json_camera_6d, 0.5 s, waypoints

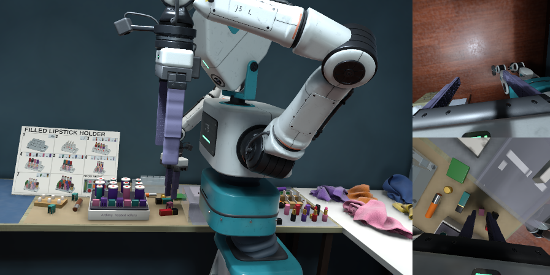R -147 237 1654, -11 98 17, 66 20 -72, 30. L -70 16 693, -10 98 18, -20 -20 96, 128. Base. Camera 1390, 9 -98 -18
{"right": {"position": [-0.147, 0.237, 1.654], "rotation": [0.743, -0.035, 0.669, 0.661, 0.196, -0.724], "gripper": 0.030}, "left": {"position": [-0.070, 0.016, 0.693], "rotation": [-0.975, -0.057, -0.213, -0.198, -0.198, 0.960], "gripper": 0.128}, "base": [0.000, 0.000, 0.000]}

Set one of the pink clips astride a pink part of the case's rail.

{"right": {"position": [-0.150, 0.264, 1.658], "rotation": [0.739, -0.057, 0.671, 0.667, 0.198, -0.718], "gripper": 0.000}, "left": {"position": [-0.070, 0.016, 0.693], "rotation": [-0.975, -0.057, -0.213, -0.199, -0.198, 0.960], "gripper": 0.128}, "base": [0.000, 0.000, 0.000]}
